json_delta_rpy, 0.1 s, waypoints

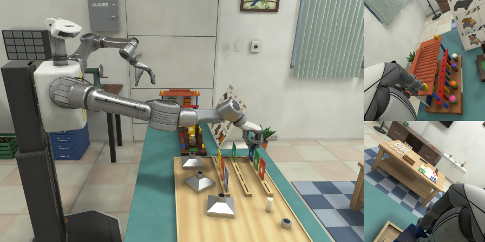R 858 -384 96, 10 -3 -99, 95 -29 11, 0, tips 17 41 134, 26 56 135, 6 57 135, -11 43 70. L 512 332 265, 0 0 -100, -97 -26 0, 104, tips 9 10 133, 25 -112 135, 6 -113 135, -11 -113 131. Base. Camera 153 -1310 649, 33 87 -36, 94 -34 1

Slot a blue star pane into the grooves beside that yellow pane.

{"right": {"position": {"x": 0.1, "y": -0.7, "z": 0.6}, "rotation": {"roll": 0.0, "pitch": -0.1, "yaw": -0.5}, "thumb": {"thumb_x": 0.7, "thumb_y": 13.7, "thumb_z": -5.2}, "index": {"index_x": -1.8, "index_y": -7.0, "index_z": -3.1}, "middle": {"middle_x": -0.5, "middle_y": -5.8, "middle_z": -2.8}, "ring": {"ring_x": 0.0, "ring_y": 0.0, "ring_z": -1.7}}, "left": {"position": {"x": 0.0, "y": 0.2, "z": -0.1}, "rotation": {"roll": -0.2, "pitch": -0.2, "yaw": -0.6}}, "base": {"forward": -0.2, "left": -0.1, "turn_left": 0.0}}
